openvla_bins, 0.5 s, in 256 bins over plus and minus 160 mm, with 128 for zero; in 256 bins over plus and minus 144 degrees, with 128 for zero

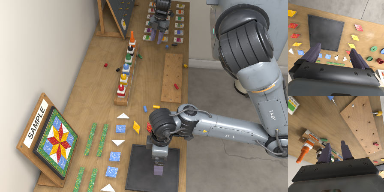R 66 -306 1614, -16 78 60, 81 45 -38, 33. L 54 218 1030, 0 67 74, -11 74 -67, 94. Base. Camera 1119, 0 -67 -74

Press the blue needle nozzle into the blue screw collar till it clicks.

180 114 201 147 117 105 91 128 128 128 128 128 128 255 128 128 128
